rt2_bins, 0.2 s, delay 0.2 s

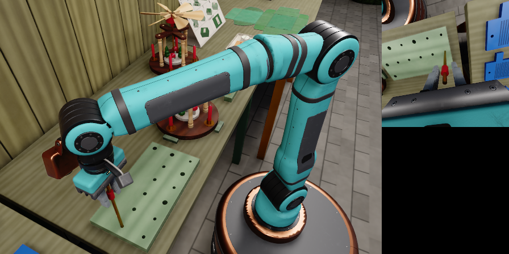R 306 553 180, 0 0 -100, -28 96 0, 30. Camera -76 694 742, 49 -54 -68, -75 -67 0

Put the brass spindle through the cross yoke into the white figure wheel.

0 128 128 130 128 128 128 240
